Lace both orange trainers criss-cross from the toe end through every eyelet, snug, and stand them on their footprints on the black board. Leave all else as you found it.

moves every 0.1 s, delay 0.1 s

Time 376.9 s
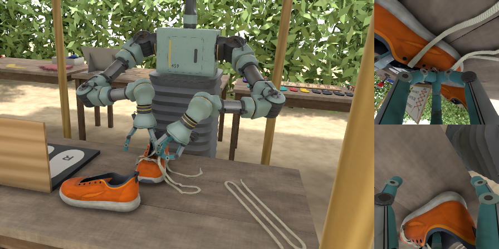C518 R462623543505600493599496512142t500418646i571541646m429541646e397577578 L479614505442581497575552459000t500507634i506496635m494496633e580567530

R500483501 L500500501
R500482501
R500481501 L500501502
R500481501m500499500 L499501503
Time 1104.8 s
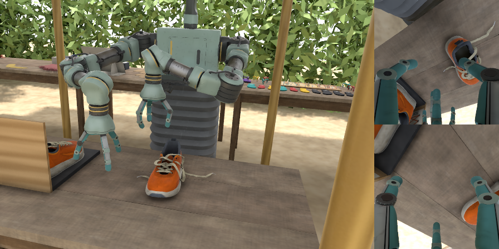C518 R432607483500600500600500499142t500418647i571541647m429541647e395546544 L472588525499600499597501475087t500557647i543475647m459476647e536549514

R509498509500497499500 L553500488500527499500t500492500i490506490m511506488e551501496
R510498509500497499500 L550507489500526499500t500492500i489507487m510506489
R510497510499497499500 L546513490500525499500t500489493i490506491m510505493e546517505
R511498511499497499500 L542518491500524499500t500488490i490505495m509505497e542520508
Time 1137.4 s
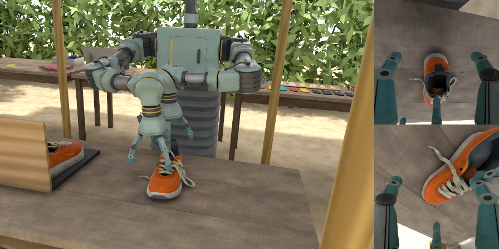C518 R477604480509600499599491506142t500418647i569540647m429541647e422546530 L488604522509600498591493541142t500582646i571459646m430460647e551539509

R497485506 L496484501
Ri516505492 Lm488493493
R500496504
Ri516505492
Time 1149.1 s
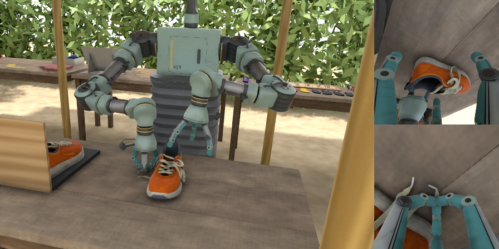C518 R464634514500600500493500600000t500493634i507504635m494504635e404573551 L506605512486599494581508442142t500582646i571459646m429459647e584557518

hold
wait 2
R495490501500516500500
R492480500500532500500
R491466496500546501500
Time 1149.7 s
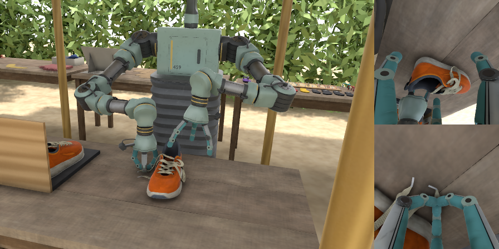C518 R464634514500600500496500600000t500493634i507504634m494504635e404572551 L506605512486599494581508442142t500582646i571459646m429459647e584557518

R494458492500549500500
R498451487500550500500
R500447484500550500500
R503444481501550500500
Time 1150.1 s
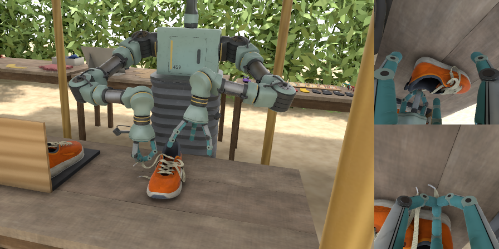C518 R461621512500600500549500587000t500493634i507504634m494504635e400562547 L506605512486599494581508442142t500582646i571459646m429459647e584557518

R504442480501550500500
R504441480501550500500e507448480
R503441481500550500500e508448483
R501441482500550500500e507448487
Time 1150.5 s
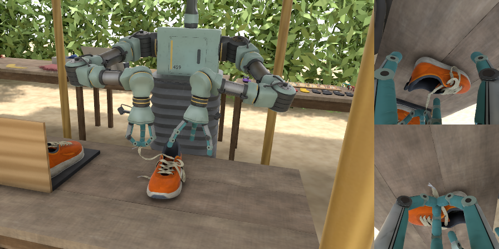C518 R462603505500600500589500546000t500493634i507504634m494504635e401544540 L506605512486599494581508442142t500582646i571459646m429459647e584557518

R498442484500550500500
R492443489500550500500
R487447494500547500500
R488462498500534500500
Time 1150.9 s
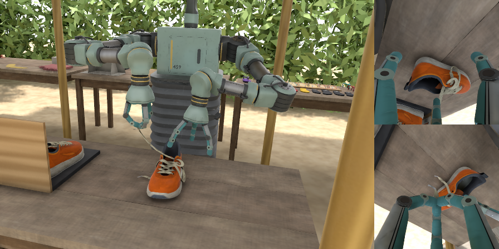C518 R462583499500600500599500489000t500493634i507504634m494504635e402526536 L506605512486599494581508442142t500582646i571459646m429459647e584557518

hold
hold
hold
hold
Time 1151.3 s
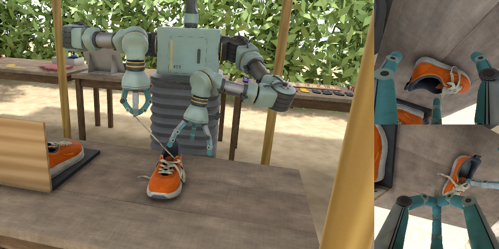C518 R458574499500600500592500461000t500493634i507504634m494504635e400516538 L506605512486599494581508442142t500582646i571459646m429459647e584557518

hold
L500513501500501501500
L500527501
L500534502
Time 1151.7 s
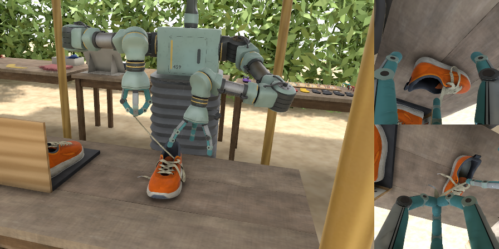C518 R459574498500600500592500461000t500493634i507504634m494504635e400516538 L506605512486599494581508442142t500582646i571459646m429459647e584557519

L500530502e498527513
L500524501e497523511
R500498501 L500522501
L500522501
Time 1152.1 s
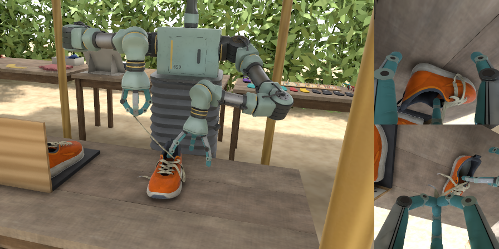C518 R459574498500600500592500461000t500493634i507504634m494504635e400516538 L506616512485599494580509441142t500582646i571459646m429459647e584567523

L500521501
L500517501
L500511501
L500506501
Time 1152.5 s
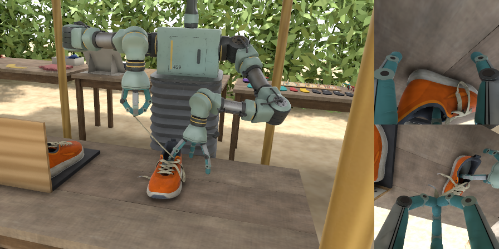C518 R459574498500600500592500461000t500493634i507504634m494504635e400516538 L506624512485599494580509441142t500582646i571459646m429459647e584572526

L500503501
hold
L500501501
L500501501500500499500
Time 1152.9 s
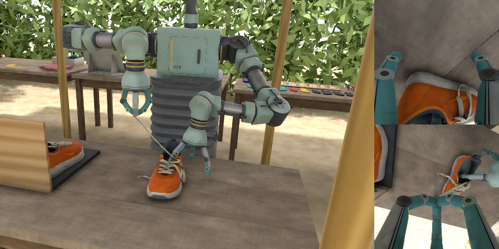C518 R459574498500600500592500461000t500493634i507504634m494504635e400516538 L506626512485599494580509441142t500582646i571459646m429459646e584573527

L500502501m501501500
hold
L500502501
L500502501m501502501
L501503501
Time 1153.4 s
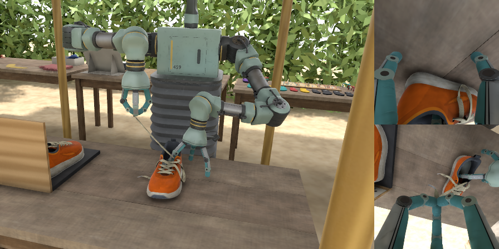C518 R459574498500600500592500461000t500493634i507504634m494504635e400516538 L506626512485599493580508441142t500582646i571459646m428458646e584574527

hold
Lm502502502
hold
Lm504503502
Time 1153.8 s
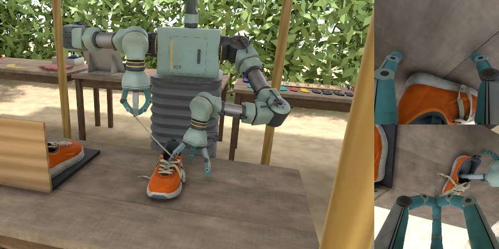C518 R459574499500600500592500461000t500493634i507504634m494504635e400516538 L506626512484599493580509441142t500582646i571459646m427458645e584574528

Lm504503502
Rt500507495m509494492
R499497501t500509494i488493491m512493491 Lm504504502
R498496501i488493490m512493490
R497495501
R496495501 Lm504504503
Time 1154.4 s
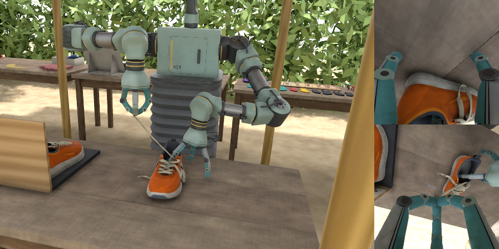C518 R458573498500600500592500461000t500494634i507505634m494504635e400516538 L506626512484598493580509441142t500582646i571459646m428458646e585574528

R496494501 Lm505504503
R496494501
R496494501
R496495500 Lm505505502
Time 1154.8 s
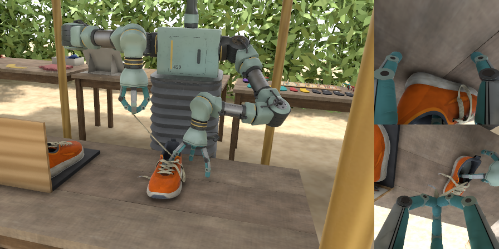C518 R457572499500600500592500461000t500494634i507505634m494504635e399515539 L506626512484598493580509441142t500582646i571459646m428458646e585574528

R496495500 Lm506505503
R497494501
R497494501
R497494501
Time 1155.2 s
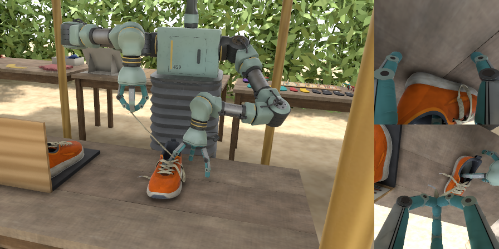C518 R456570498500600500592500461000t500494634i507505634m494504635e398514539 L506626512484598493580509441142t500582646i571459646m428459646e585574528

R497495501
R497495501 Lm506505503
R496495501
R496494501
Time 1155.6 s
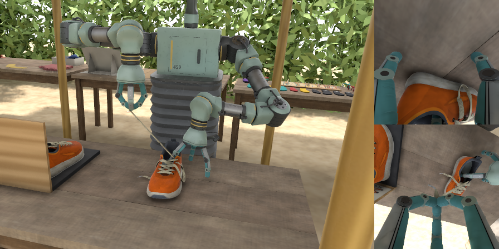C518 R455569499500600500592500461000t500494634i507505634m494504635e398513540 L506626512484598493580509441142t500582646i571459646m428459646e585574528

R496494501
R497494501
R496495501
R496495501 Lm507506503
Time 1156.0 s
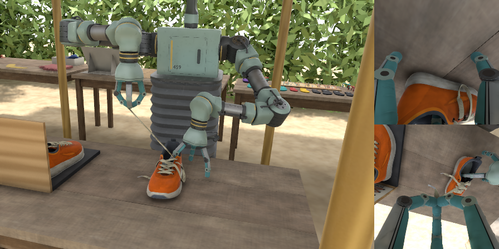C518 R453568499500600500592500461000t500494634i507505634m494504635e397512541 L506626512484598493580509441142t500582646i571459646m428459646e585574528

R496494500
R501499501i488492490 L500499501500500500500
hold
Rt500508494
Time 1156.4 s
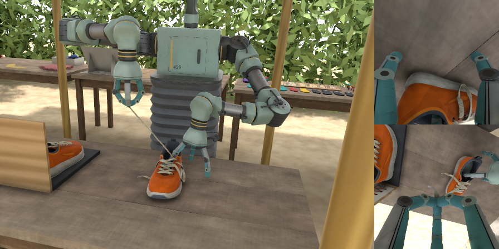C518 R452567499500600500592500461000t500494634i507505634m496504634e396511541 L506626512483598493580509440142t500582646i571459646m429460647e585574528

hold
hold
Lm505504502
hold
R500499501 Lm505503502
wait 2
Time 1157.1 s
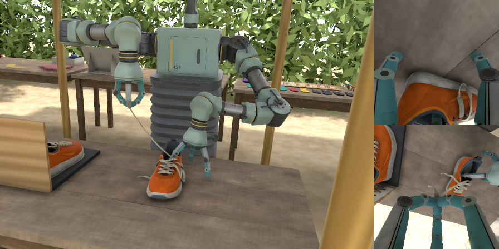C518 R453567499500600500592500461000t500494634i506505634m496504634e397511541 L506626512483598493580509440142t500582646i571459646m430460647e585574528

L501485501m504503502
R503498501 L501471501
R518494505 L501457501
R535491509 L501454501
R549488513 L501453501
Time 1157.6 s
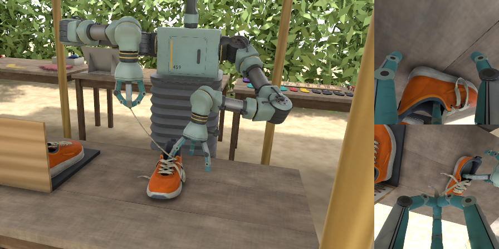C518 R454567499500600500592500461000t500494634i506505634m496504634e397511540 L506619512483598493580509441142t500582646i571459646m431461648e585569525

R553487513 L503455500m499499499
R554487514500499500500 L513465498m497497498e509476493
R551490515 L523477496501500499500m496497498
R547501518500499500500 L531489494
